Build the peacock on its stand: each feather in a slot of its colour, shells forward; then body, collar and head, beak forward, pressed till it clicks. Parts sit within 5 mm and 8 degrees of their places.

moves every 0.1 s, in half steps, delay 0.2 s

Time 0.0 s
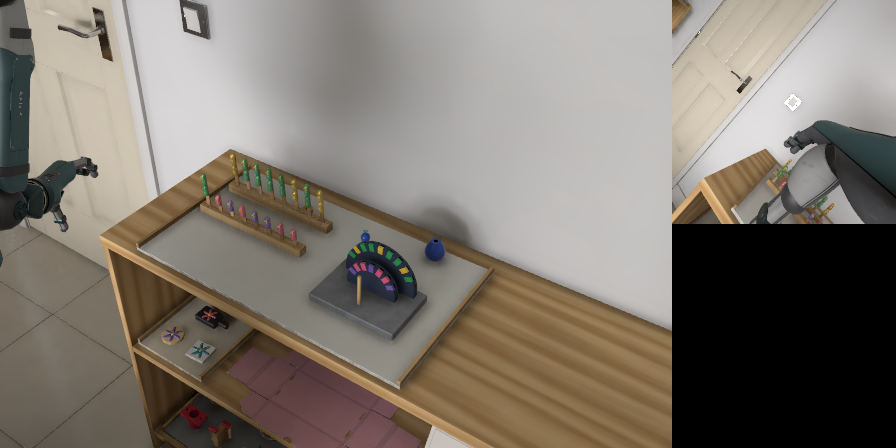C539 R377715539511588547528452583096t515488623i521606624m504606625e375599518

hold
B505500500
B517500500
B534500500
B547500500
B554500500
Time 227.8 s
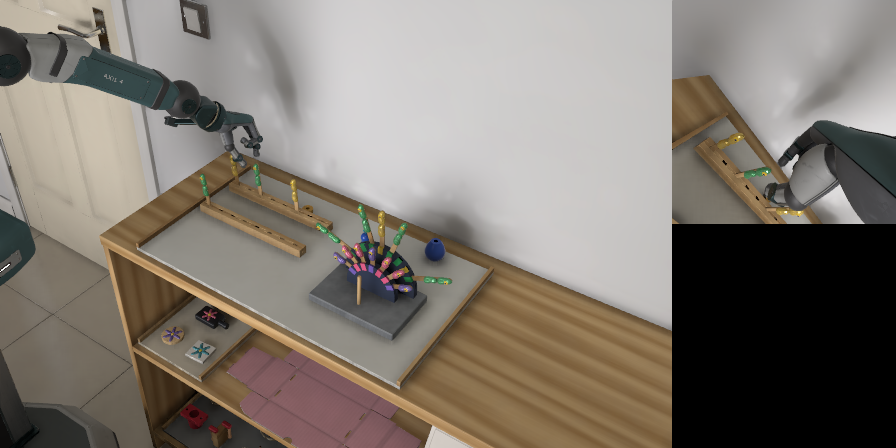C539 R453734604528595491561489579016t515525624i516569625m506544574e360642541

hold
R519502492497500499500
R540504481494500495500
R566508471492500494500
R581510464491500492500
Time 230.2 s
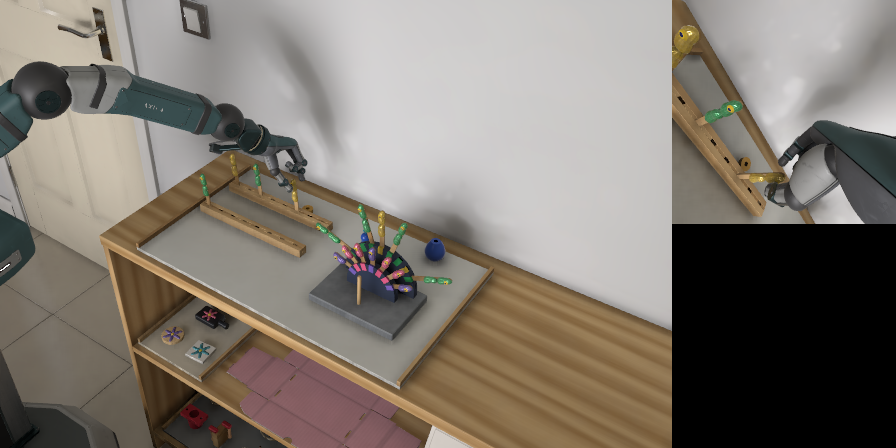C539 R478743593536592482560493580016t515525624i516569625m506544574e374658540

Rt500505500i499495500
hold
Ri500495500
Rt500504500i500494500
Rt500504500i501494500
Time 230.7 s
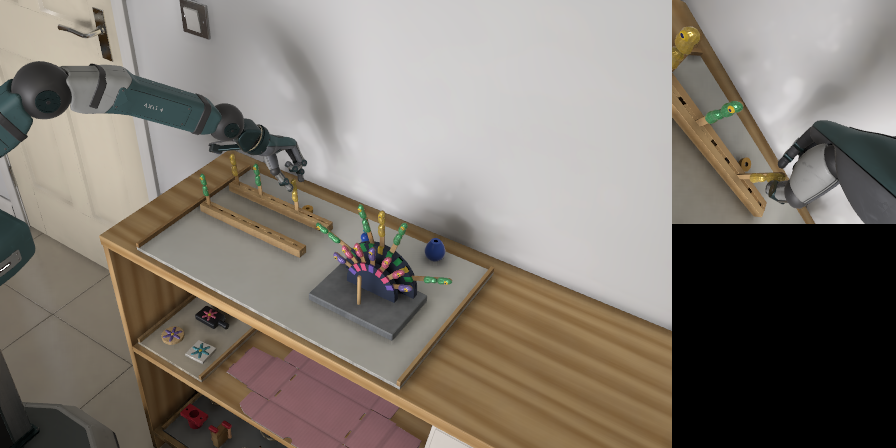C539 R478743593536592482560493580010t515529624i515565626m506544574e374658540

Ri501494500
Rt500504500i501494500
Rt500504500i500494500
Rt500504500i500494500
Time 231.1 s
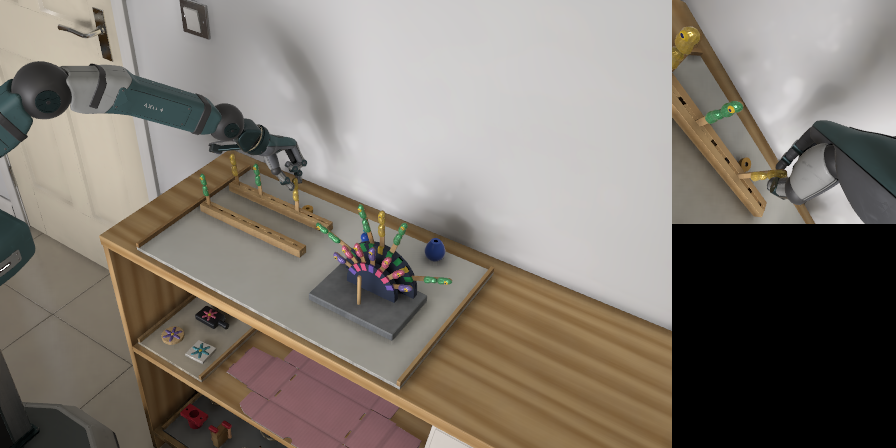C539 R478743593536592482560493580003t515533624i516559626m506544574e374658540

Rt500501500i500498499
R500496500t500500499m500500499
R500488500
R500480500
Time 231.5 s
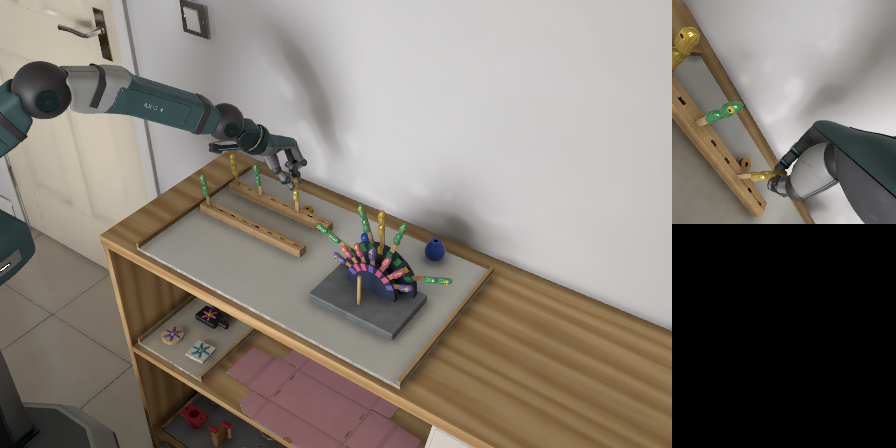C539 R478743593536592482560493580001t515534625i516556626m506544574e374658540

R500478500
R500484500
R500492500m500500499
hold
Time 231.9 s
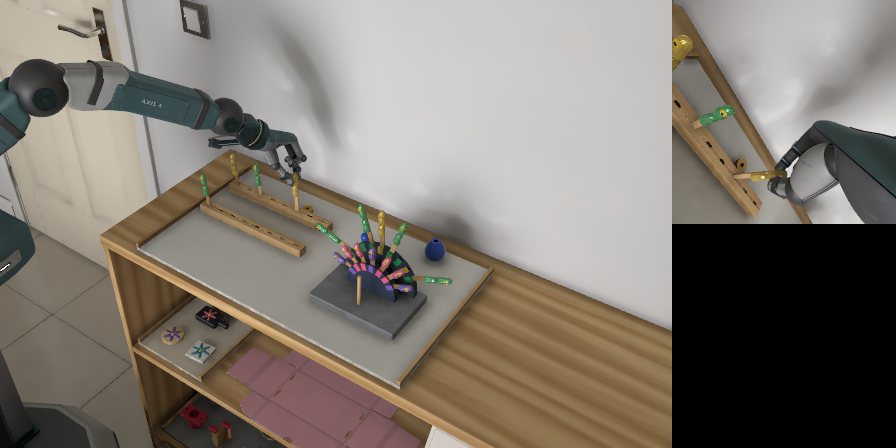C539 R478740593536592482560493580002t515533624i516556625m506544573e374657540

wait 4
R500486500
R497468499
R486446494
R470430491503502501500
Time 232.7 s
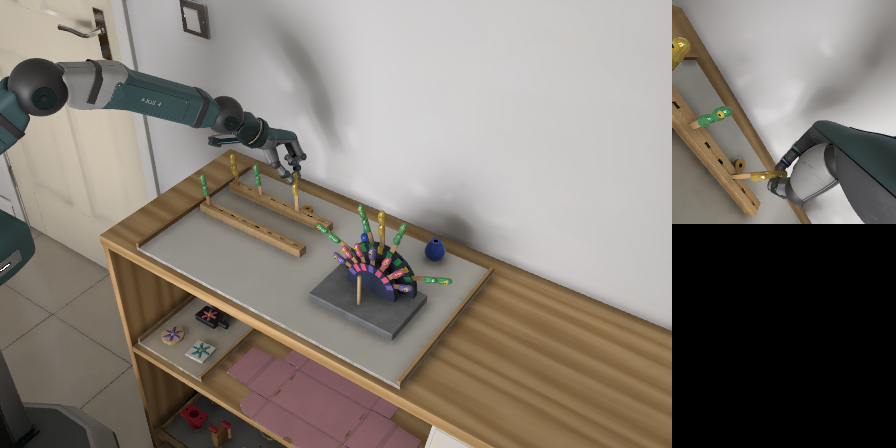C539 R478738593536592482560493580002t515533624i516556625m506544572e373656539

R450420486503504503500t501502500
R432418483504504505500
R418426492506504506500
R409436505509504510500
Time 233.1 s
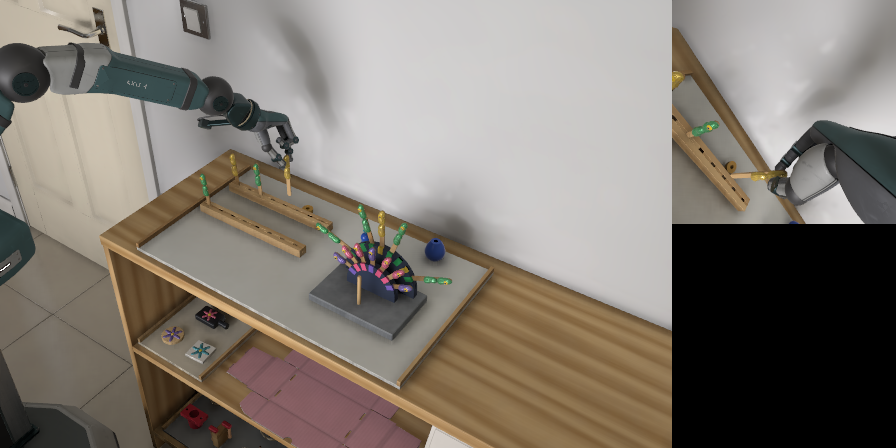C539 R473725591535592483560492579002t515533624i516556625m506544572e367646536

R406456527510504512500
R405476544510502513500
R405492559511502515500
R407496565511500515500
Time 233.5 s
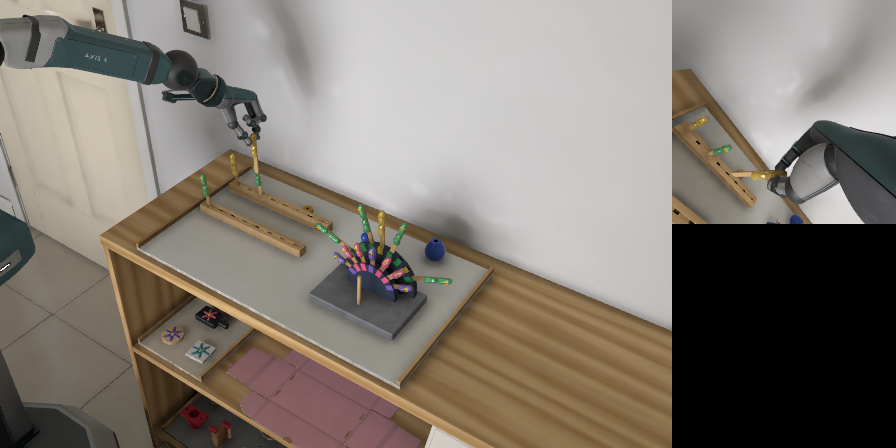C539 R455712592529595488563491577002t515533624i516556625m506544572e353633532

R407498565511500515500
R405500565510500513500
R406500567510500513500
R409500564511500515500
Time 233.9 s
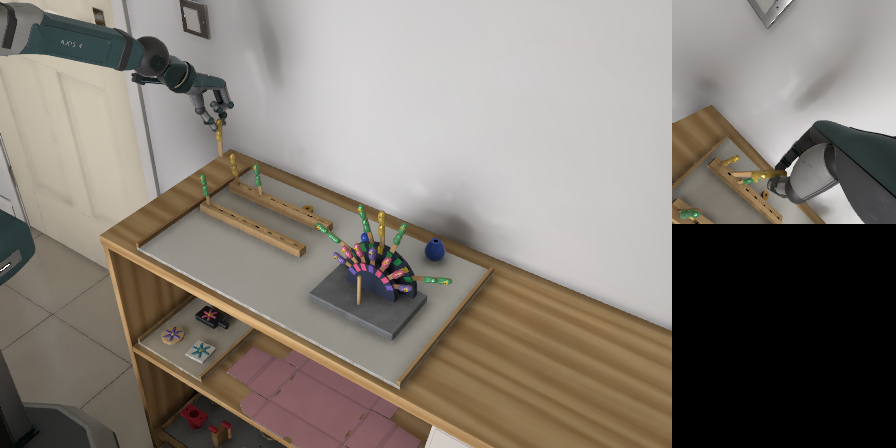C539 R436711605520598495564491576002t515533624i516556625m506544572e344629533

R423500555509500514500
R440500544505500511500
R466500525
hold
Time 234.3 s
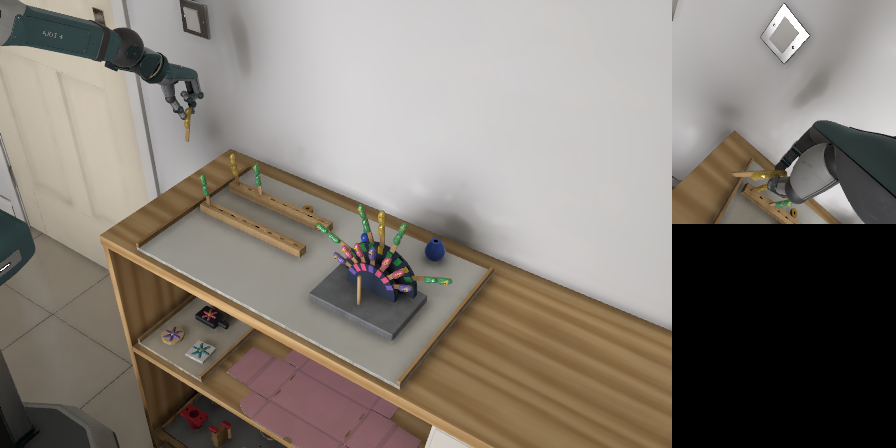C539 R418711617510599502565492575002t515533624i516556625m506544572e338627535

hold
R496500501
hold
B503500500
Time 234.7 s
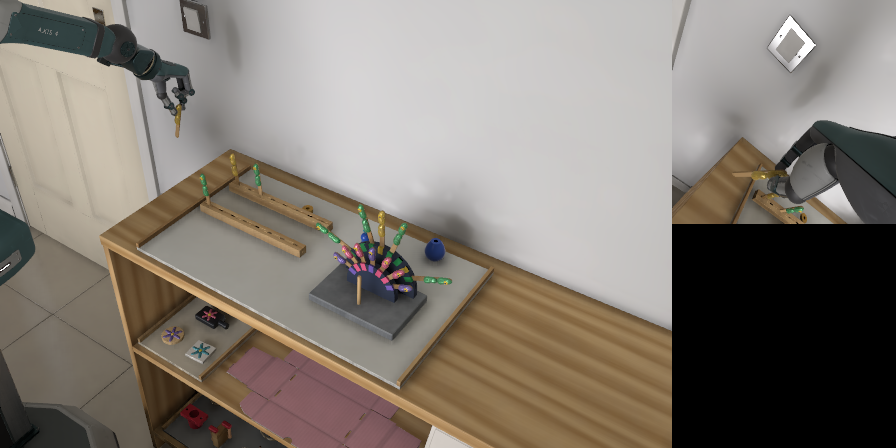C539 R414711620508600503565493575002t515533624i516556625m506544572e337627535

B508500500
B514500500
B520500500
B526500499
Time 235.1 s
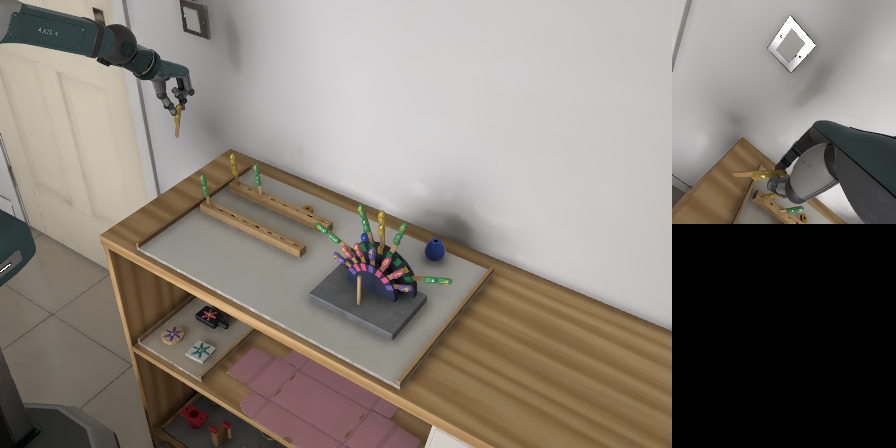C539 R414711620508600503565493575002t515533624i516556625m506544572e338627535

B532500499
B537500499
B542500499
B547500499
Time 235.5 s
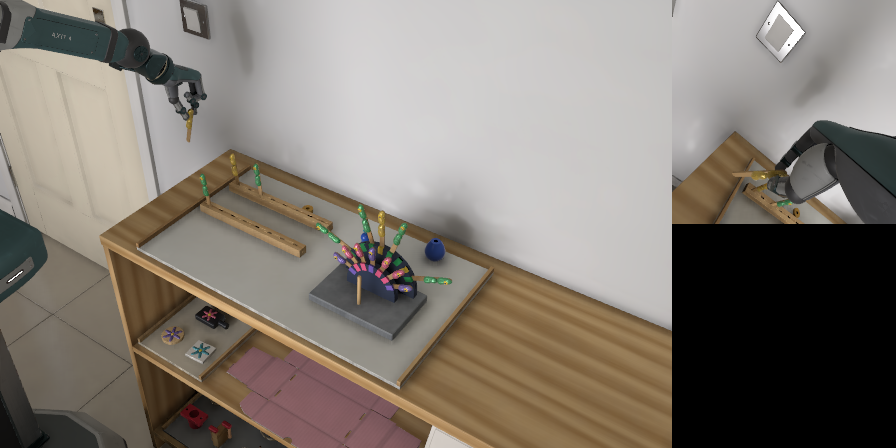C539 R422711614508600503565493575002t515533624i516556625m506544572e347627529

B552500499
B556500499
B560500498
B564500498
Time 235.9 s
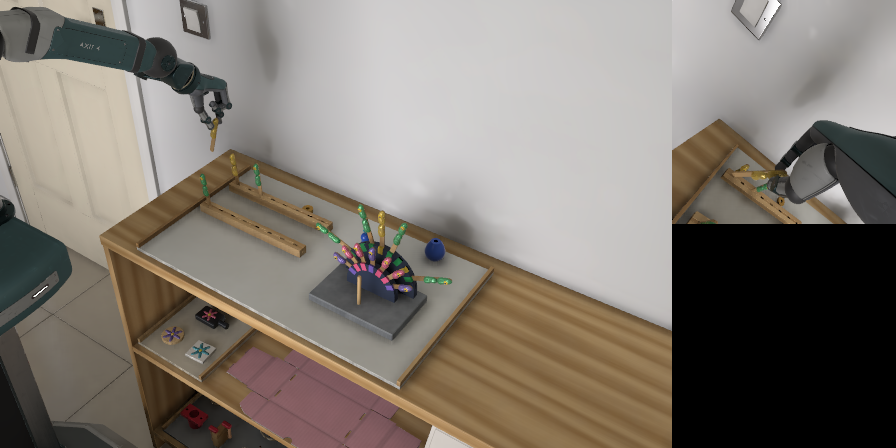C539 R438711603508600503565493575002t515533624i516556625m506544572e362627518

B568500498
B570500498
B572500498
B575500498
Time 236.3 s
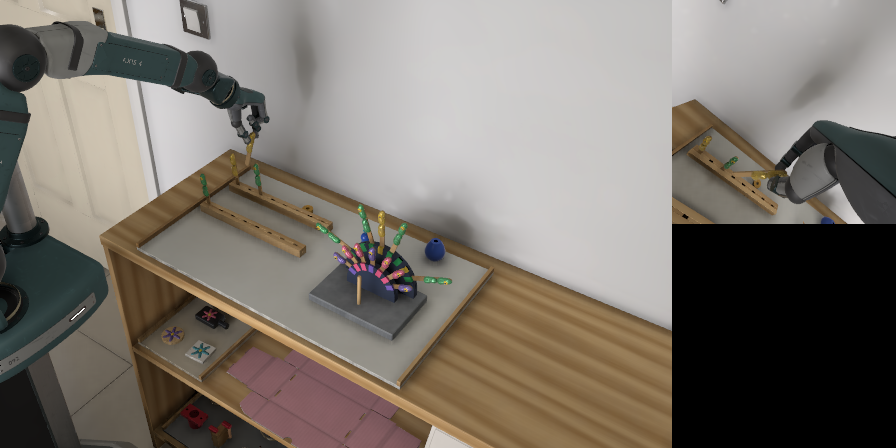C539 R460711588508600503566493575002t515533624i516556625m506544572e384627503

B577500498
B578500498
B578500498
B579500499
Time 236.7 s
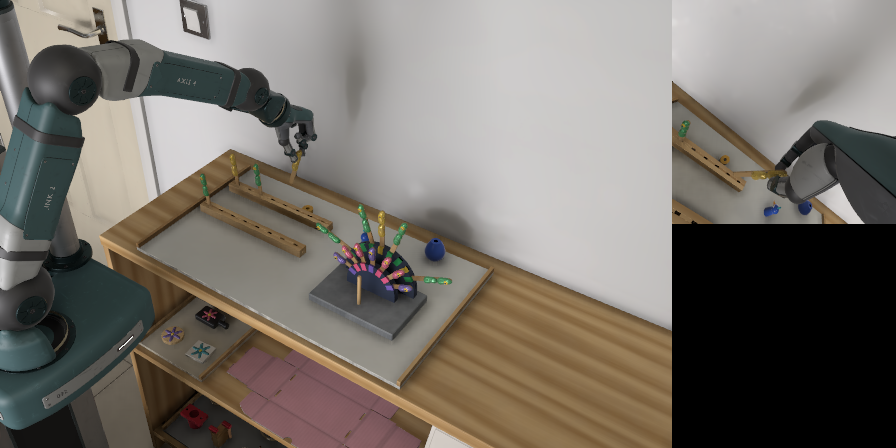C539 R486711570508600503566493575002t515533624i516556625m506544572e409627486

B578500498
B577500498
B576500498
B575500498
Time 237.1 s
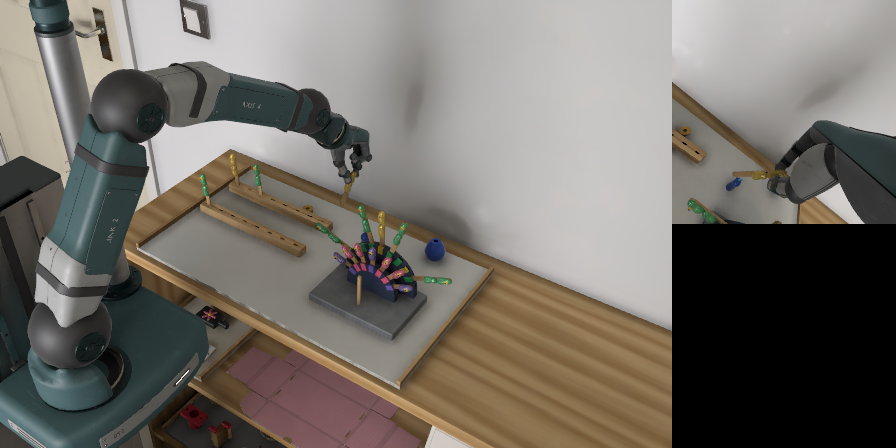C539 R513712550508600503566493574002t515533624i516556625m506544572e435627467

B573500498
B571500498
B568500499
B564500499
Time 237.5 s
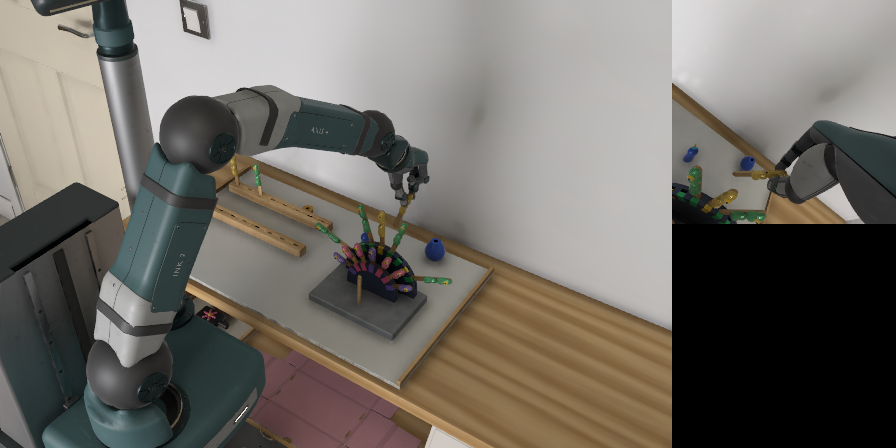C539 R538712532508600503567493574002t515533624i516556625m506544572e460627449

B560500499
B556500498
B552500499
B547500499
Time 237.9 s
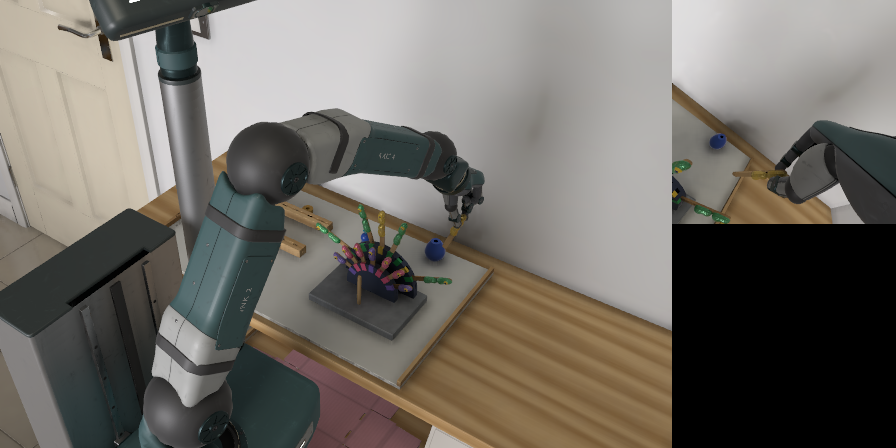C539 R560712516508600503567493574002t515533624i516556625m506544572e482627433

B542500499
B537500499
B532500499
B526500499
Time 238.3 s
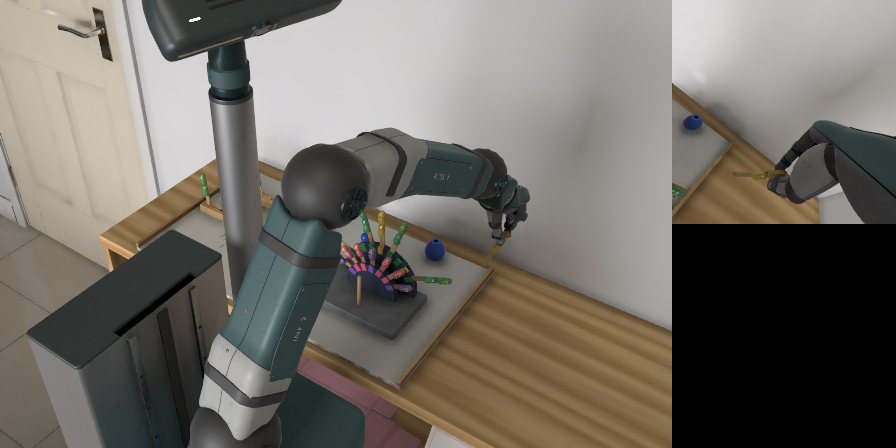C539 R577712504508600503567493574002t515533624i516556625m506544572e498627421

B520500499
B514500500
B508500501
hold
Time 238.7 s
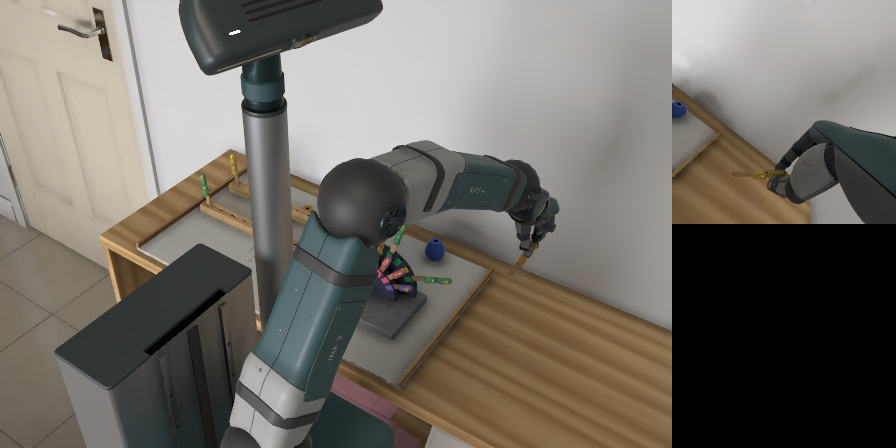C539 R586712497508600503568493573002t515533624i516556625m506544572e508627414

hold
hold
hold
R490482503501500502500
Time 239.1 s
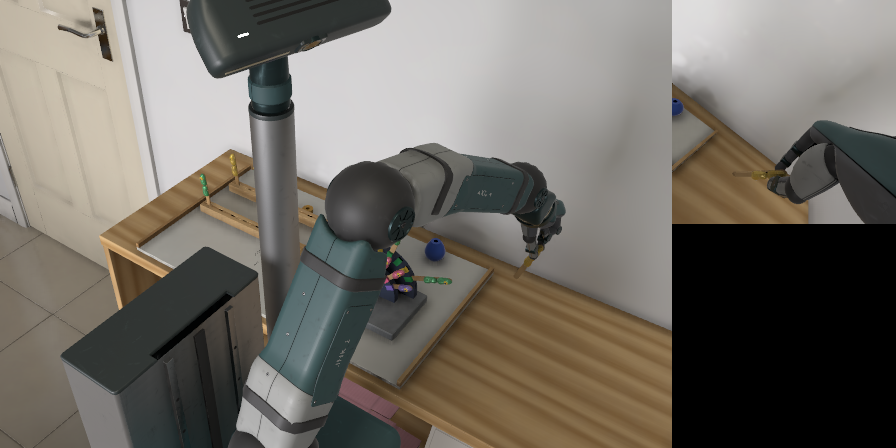C539 R588711496508600503568493573002t515533624i516556625m506544572e509627413

R476468512502502506500
R452478521502500508500
R432504530503498510500
R421526537503496510500
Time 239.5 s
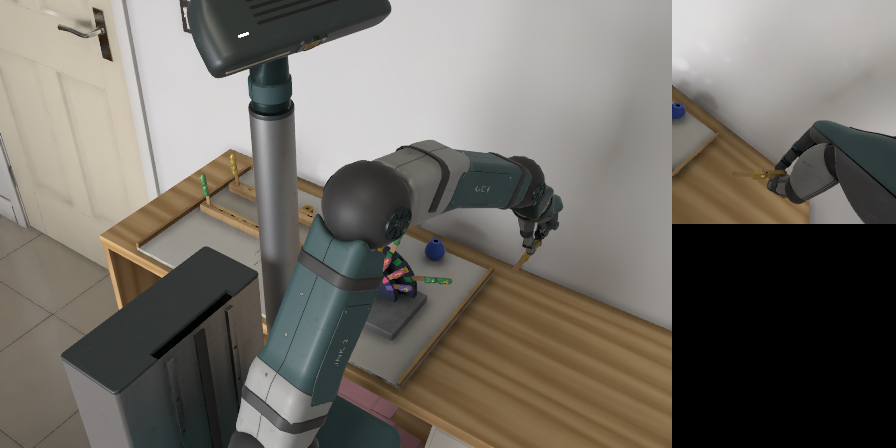C539 R585708497506600503568493573002t515533624i516556625m506544572e508626412

R420534538501496510500
R418538538501494510500
R418536538501494510500
R416536539501496510500
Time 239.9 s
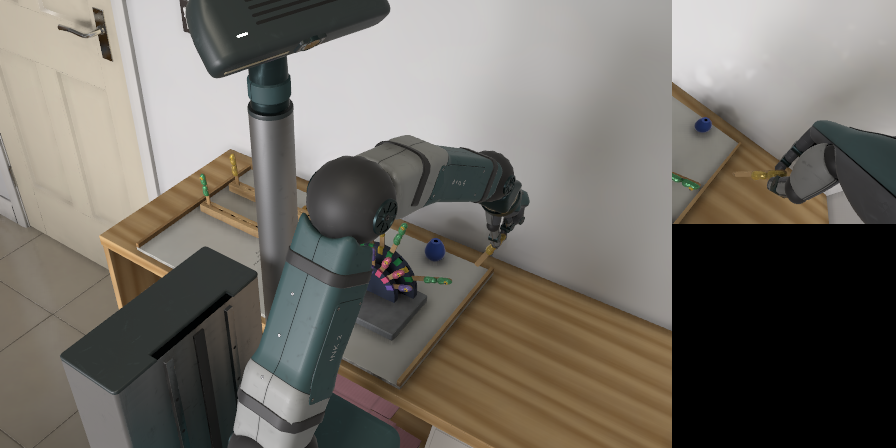C539 R571712503499600505566497575002t515533624i516556625m506544572e504625414

R420536538501496510500
R431536534500496508500
R448532527502496506500
R466522519501498504500
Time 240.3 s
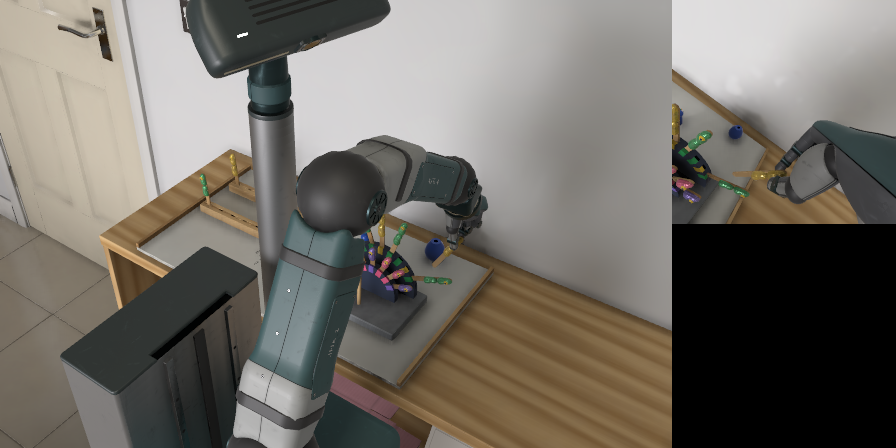C539 R554719511492600506564501577002t515533624i516556625m506544572e501626418

R482514510
R491506505
hold
hold
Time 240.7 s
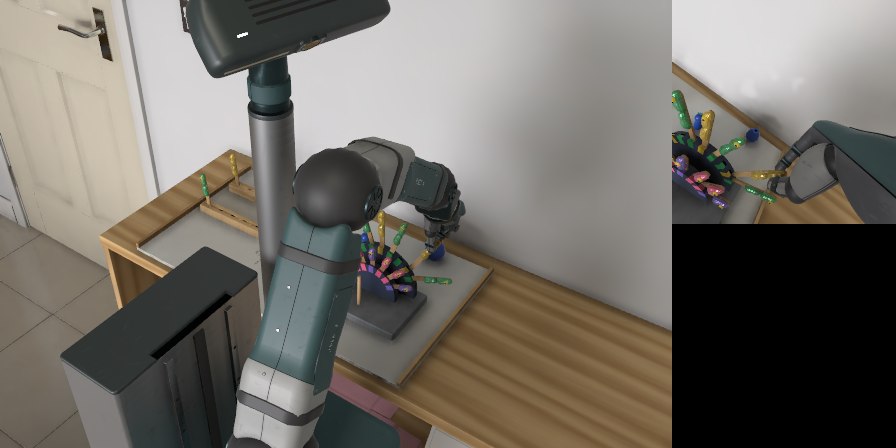C539 R547724515489599506562502578002t515533624i516556625m506544572e501627421

hold
hold
R500500500
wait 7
R501502502
hold
R499504504
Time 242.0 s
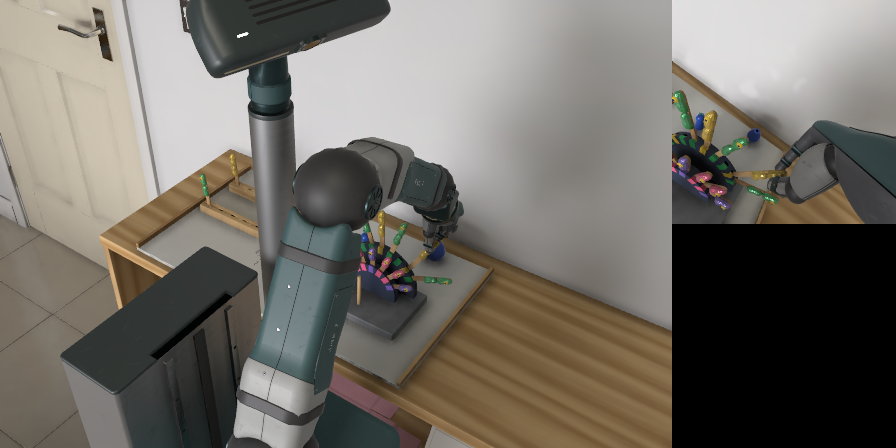C539 R546725515489599506562502578002t515533624i516556625m506544572e500627421

R497502505
R497504505500500500500
hold
R499502503
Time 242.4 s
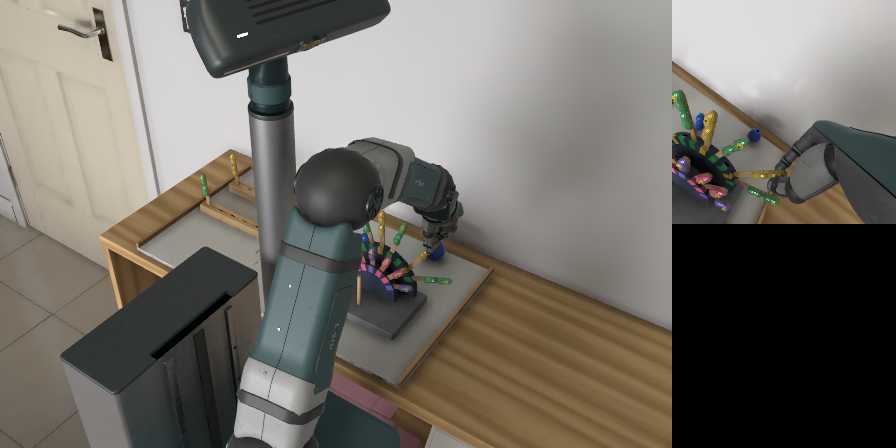C539 R546726516489599506562502578002t515533624i516556625m506544572e501628422

hold
hold
hold
hold
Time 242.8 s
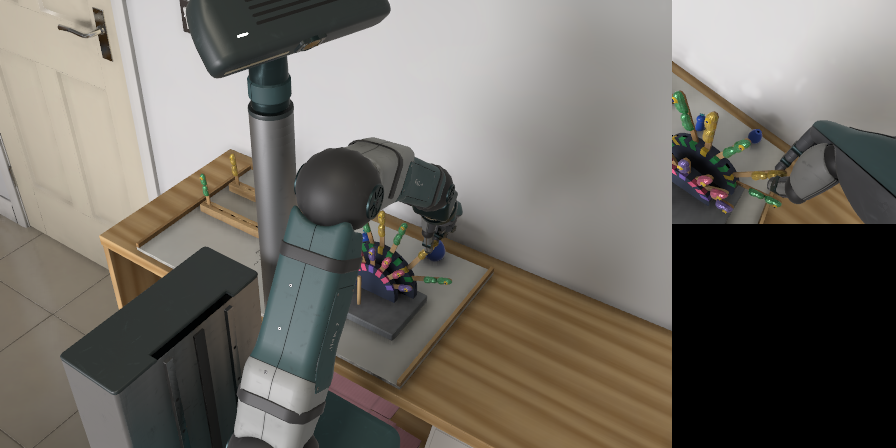C539 R546726517489599506562502578002t515533624i516556625m506544572e501628422

R503504495
R506510492
R510514491500502500500
R510516491
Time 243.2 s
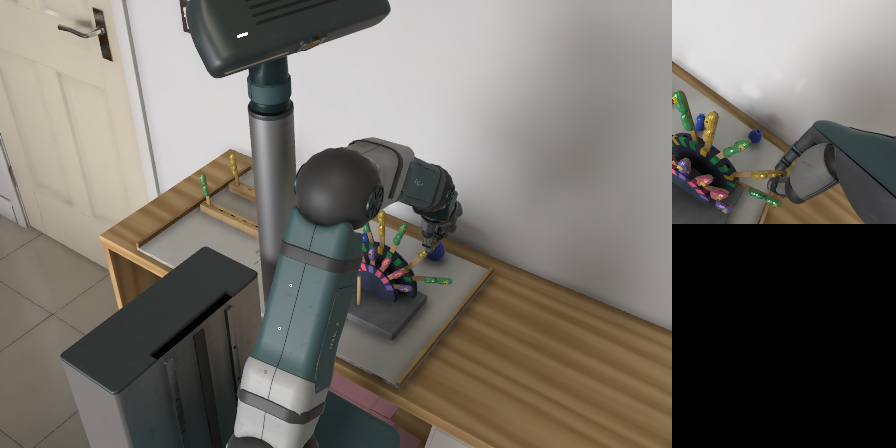C539 R546726517489599506562502578002t515533624i516556625m506544572e501628422

R506518492500502500500
R505518494
R501518497
R498518501
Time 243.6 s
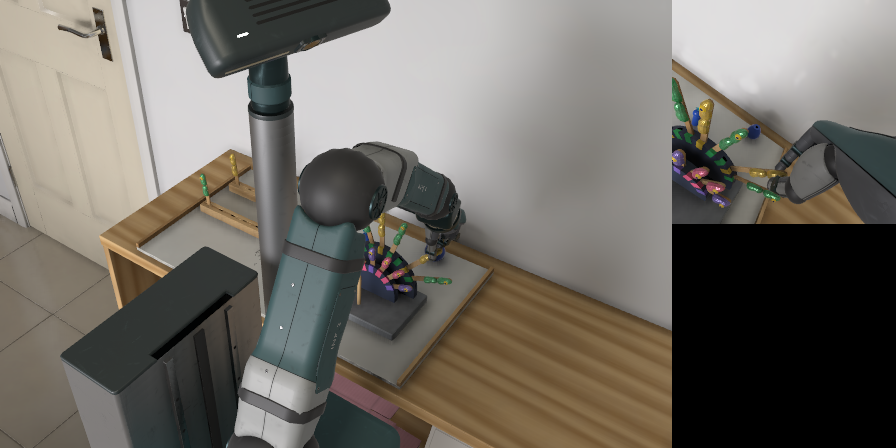C539 R548729515489599506563502577002t515533624i516556625m506544572e502629423

R494516502
R494510502t499501500i500499500
R496504501t500501500i500499500
R498502501t500499500i500501500
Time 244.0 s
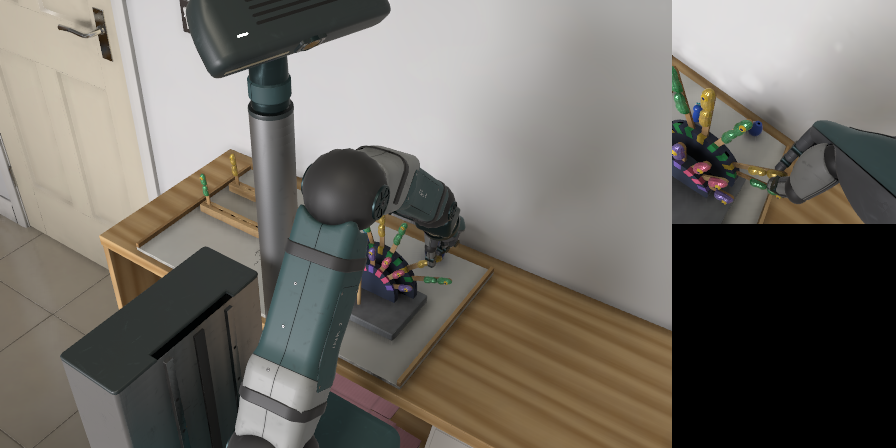C539 R548733515489599506563502577002t515533624i516556625m506544572e503630424

Rt500497500i499503500
Rt500494500i499506500
Rt500494500i499508500m500500501
Rt500497500
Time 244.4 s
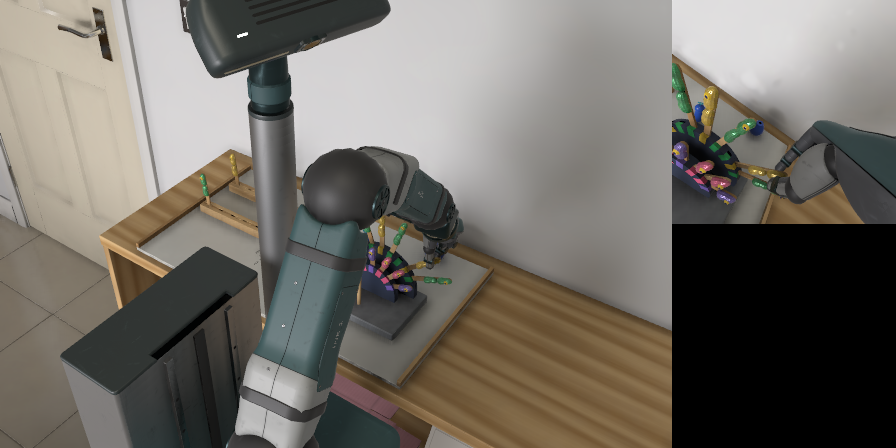C539 R547734515489599506563502577003t515532625i516557626m506544572e503630425

Rm500500502
Rt500501500
hold
hold
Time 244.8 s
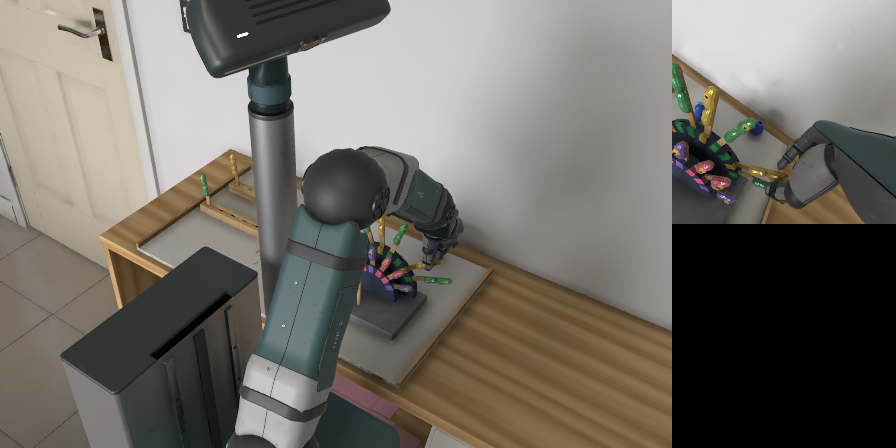C539 R547734515489599506563502577012t515528625i515565626m506544574e503630425

hold
R507488496
R515474493499502498500t500497500i500504500
R532466501501500496500
R549472516500498494500t500497500
R557496547498496494500
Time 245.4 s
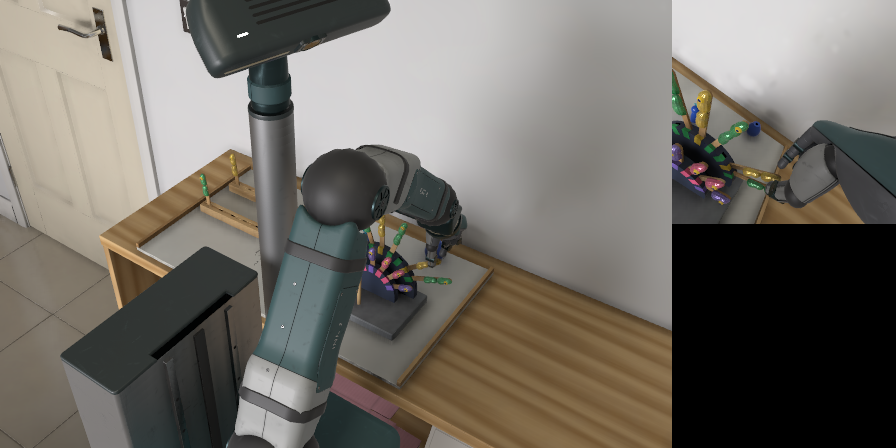C539 R549731514489599506564502577013t515527625i515566626m506544574e503629423

R556520571499496496500
R545528572
R534522554
R517512528
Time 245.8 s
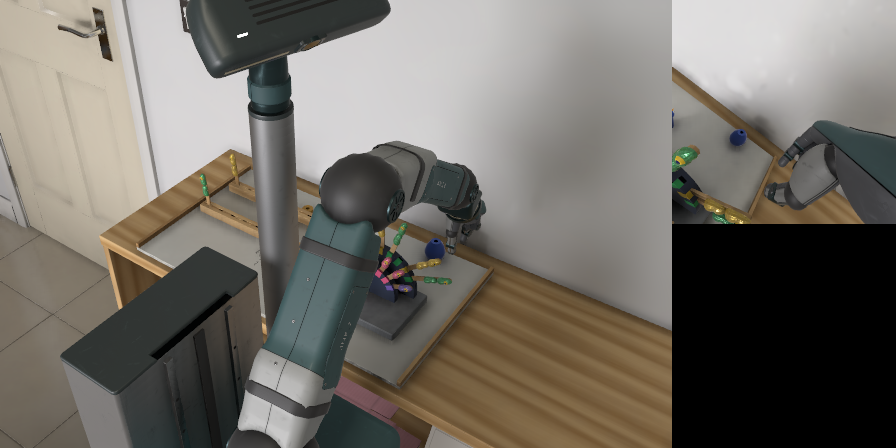C539 R560731525493600505562501579016t515525625i515569626m506544574e508635429

hold
hold
R500498500
hold
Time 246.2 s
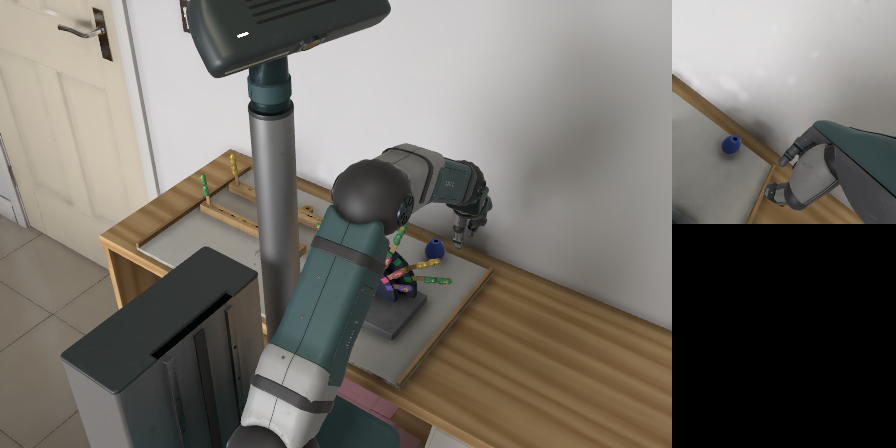C539 R563733530493600505562500579016t515525625i515569626m506544574e511641435

hold
B496500500
B490500500
B481500500
